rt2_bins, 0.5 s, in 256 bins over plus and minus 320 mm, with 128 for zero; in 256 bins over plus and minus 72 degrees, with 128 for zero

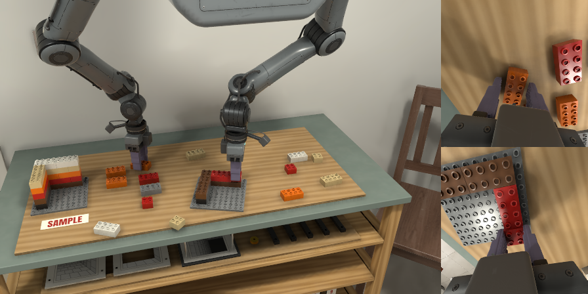R 172 -45 60, 0 0 -100, 92 -39 0, 31. L 371 235 31, 0 0 -100, -88 47 0, 46. Base. Camera -861 287 787, 83 -23 -50, -27 -96 -1

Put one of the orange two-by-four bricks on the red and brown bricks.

0 128 128 128 128 128 128 255 128 128 128 128 128 128 255 128 128 128
